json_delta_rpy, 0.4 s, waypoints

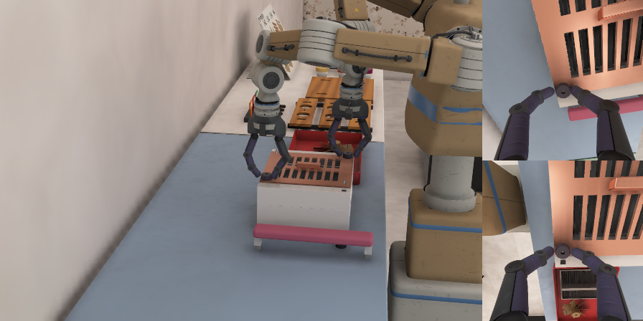R 258 -95 920, 0 0 -100, 100 -7 0, 27, tips 0 -22 146, 0 22 146. L 447 91 921, 0 0 -100, -99 16 0, 26, tips 0 21 146, 0 -21 147. Base. Camera 226 1775 1576, 16 -93 -35, -99 -17 0

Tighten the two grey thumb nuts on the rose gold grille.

{"right": {"position": {"x": -0.1, "y": 0.4, "z": 0.0}, "rotation": {"roll": -0.1, "pitch": 0.0, "yaw": 16.9}, "grip": 0.03, "thumb": {"thumb_x": 0.0, "thumb_y": 17.0, "thumb_z": -5.9}, "index": {"index_x": 0.0, "index_y": -22.7, "index_z": -8.9}}, "left": {"position": {"x": 0.0, "y": 1.0, "z": -0.8}, "rotation": {"roll": 0.1, "pitch": -0.1, "yaw": 16.8}, "grip": 0.03, "thumb": {"thumb_x": 0.0, "thumb_y": -17.2, "thumb_z": -6.7}, "index": {"index_x": 0.0, "index_y": 24.7, "index_z": -9.9}}, "base": {"forward": -0.1, "left": 0.0, "turn_left": 0.0}}
